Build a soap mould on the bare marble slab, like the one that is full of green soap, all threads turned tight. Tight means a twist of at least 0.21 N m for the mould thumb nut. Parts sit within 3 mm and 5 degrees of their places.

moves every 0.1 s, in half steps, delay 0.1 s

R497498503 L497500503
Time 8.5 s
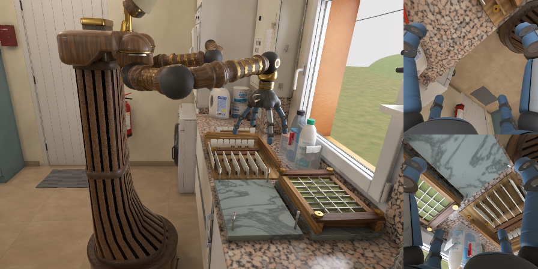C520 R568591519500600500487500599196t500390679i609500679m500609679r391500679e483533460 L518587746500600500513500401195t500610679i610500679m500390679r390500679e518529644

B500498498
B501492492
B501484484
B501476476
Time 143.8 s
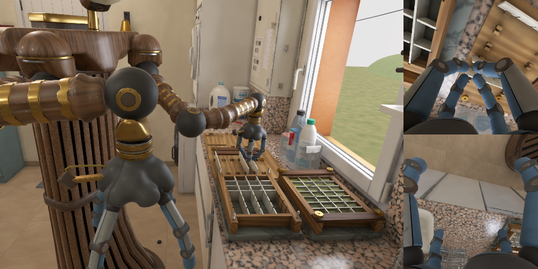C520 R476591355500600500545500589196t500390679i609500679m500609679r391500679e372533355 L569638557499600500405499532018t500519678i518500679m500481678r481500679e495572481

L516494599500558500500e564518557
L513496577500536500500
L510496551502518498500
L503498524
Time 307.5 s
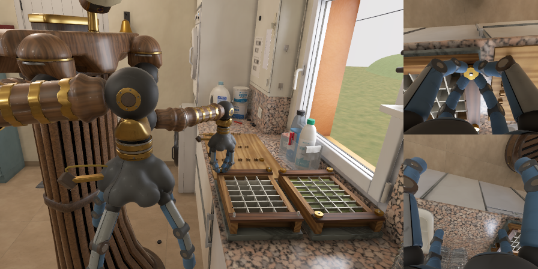C520 R476591355500600500545500589196t500390679i609500679m500609679r391500679e372533355 L530645533500600500432500573021t500521678i520498678m497480678r479502679e453565464

L499496504500554500500
L499496504500538500500i466508475m507535474r537494474
L498500502500500500500
Li466509475m509536474r537493473
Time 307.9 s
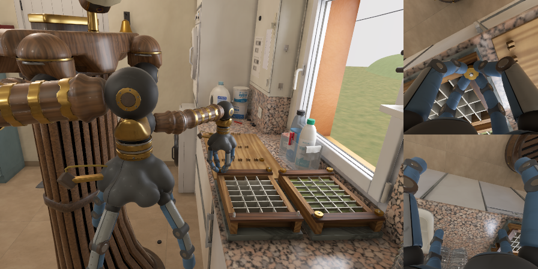C520 R476591355500600500545500589196t500390679i609500679m500609679r391500679e372533355 L530645533500600500459500591021t500521678i519497678m495480678r479503679e452569465

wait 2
Li466509475m508535475r537493474
L499498504t499476485i466507476m505534476r536495475
Lt500488493i483504490m504517490r518496490
Lt500501500i499500500m500501500r501500500
L499496504i501500500m500499500r499500500
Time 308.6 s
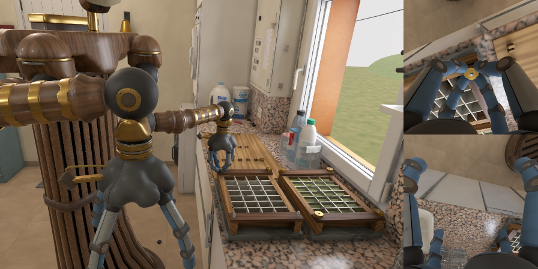C520 R476591355500600500545500589196t500390679i609500679m500609679r391500679e372533355 L530645533500600500453500588022t500521678i520498678m497480678r478502679e452569465

Lt500501500i501500500m500499500r499500500
L499482504t500501499i501501499m501499499r499500499
L499460504t500503499i502501499m501498499r498500499
L515454521500492500500t500505500i505502499m502495499r496499499e533468501
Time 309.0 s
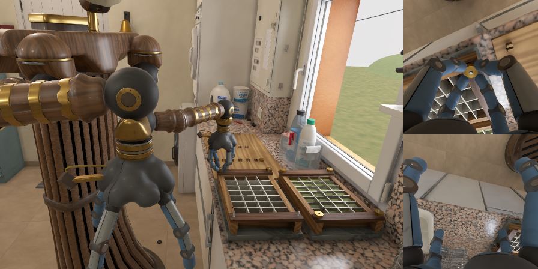C520 R476591355500600500545500589196t500390679i609500679m500609679r391500679e372533355 L530642533500600500454500589026t500523678i522498678m497478679r476502679e452568465

L540464548500476500500t500503500i505502500m502495500r496498500
L562482574498460500500t500502501i504502501
L571502588498444500500m502498501
L574510592500436500500e621496546
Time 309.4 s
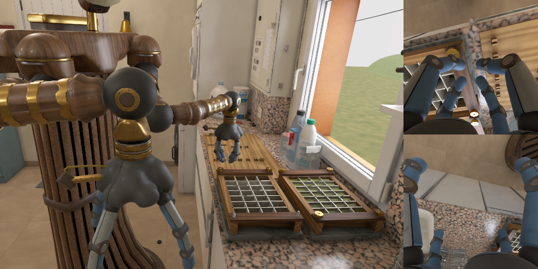C520 R476591355500600500545500589196t500390679i609500679m500609679r391500679e372533355 L540636544500600500435500576035t500528678i527500678m499473678r473501679e467563467

L572510590502434500500e612492550
L571510588502434498500
L570510591500434498500
L572510590500434498500e598498568
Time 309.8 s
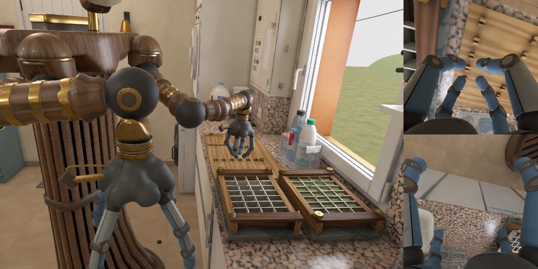C520 R476591355500600500545500589196t500390679i609500679m500609679r391500679e372533355 L557638564499600500407499535036t500528679i527500679m500472679r472501679e494562478

L574512592502434498500e590492570
L574512590502434498500
L572510590500436498500
L572510590502436498500e572500582
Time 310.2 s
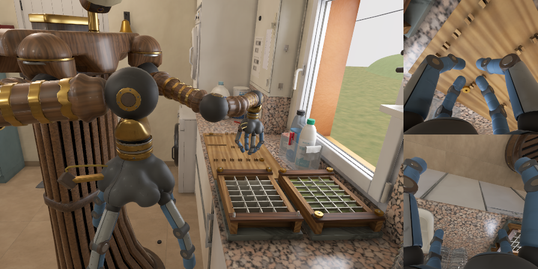C520 R476591355500600500545500589196t500390679i609500679m500609679r391500679e372533355 L573641583499600500401499486036t500528679i527500679m500472679r472501679e515561495

L574512590502434498500e567498585
L571512586502436498500e561498587
L566510581502442498500
L556508567499456496500
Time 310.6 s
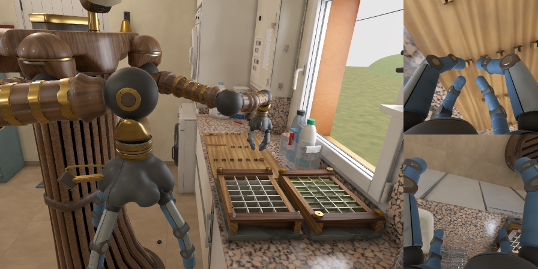C520 R476591355500600500545500589196t500390679i609500679m500609679r391500679e372533355 L589644602498600500419499441036t500528679i527500679m500472679r472500679e531560514

L543506552499476496500
L526504531502490498500
L509502510502498498500
L500500500
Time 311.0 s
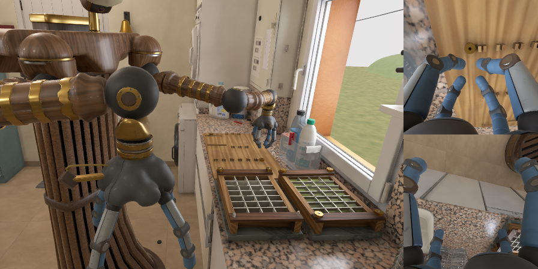C520 R476591355500600500545500589196t500390679i609500679m500609679r391500679e372534355 L597645612499600500431499428036t500528679i527500679m500472679r472500679e538561527

hold
hold
hold
hold
L498500500
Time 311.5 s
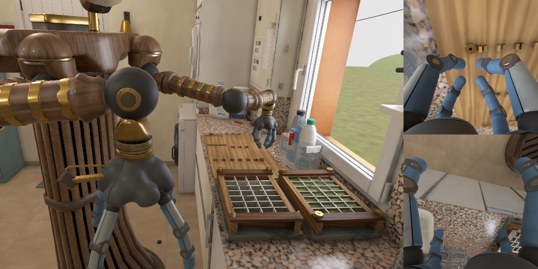C520 R476591355500600500545500589196t500390679i609500679m500609679r391500679e372534355 L597645611500600500430500428036t500528679i527500679m500472679r472500679e538562527

hold
hold
hold
L500518492e497506497
L501538479e494514491
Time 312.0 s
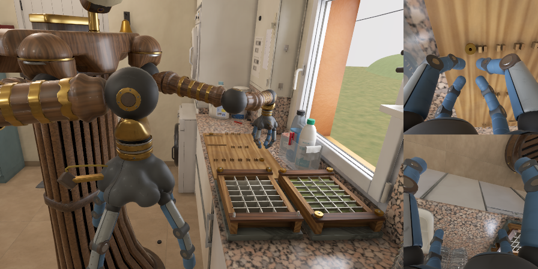C520 R476591355500600500545500589196t500390679i609500679m500609679r391500679e372533355 L597645611500600500430500428036t500528679i527500679m500472679r472500679e538562527

L501556475
L499564480
L500558490
L500544498
